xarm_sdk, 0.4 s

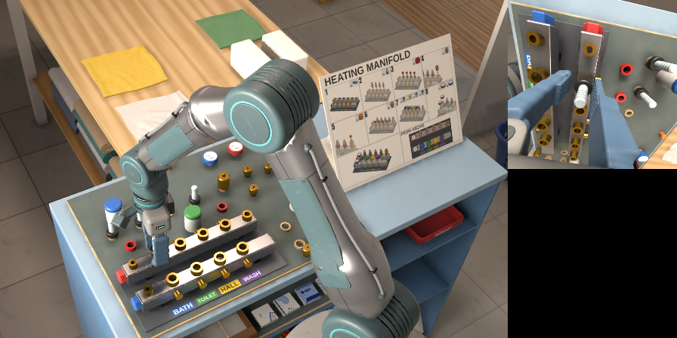R 485 188 78, 0 0 -100, 99 -12 0, 34. Base. Camera -330 502 1172, 59 -40 -70, -52 -85 5
arm.set_servo_cartesian([485.0, 188.5, 78.1, -179.9, -0.1, 83.1])
arm.set_gripper_position(324)
base.move(0.0, 0.0, 0.0)

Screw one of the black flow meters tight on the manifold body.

arm.set_servo_cartesian([484.3, 192.5, 77.9, -179.6, -0.1, 104.8])
arm.set_gripper_position(173)
base.move(0.1, 0.2, 0.0)
